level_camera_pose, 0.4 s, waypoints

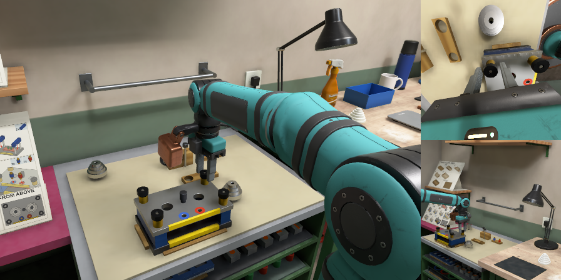R 4 484 747, 0 100 0, 60 0 -80, 40. Camera 601, 2 45 89, 100 -4 0
R501621437500600500560500420040

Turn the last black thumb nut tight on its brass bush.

R501621437500600499579499438000
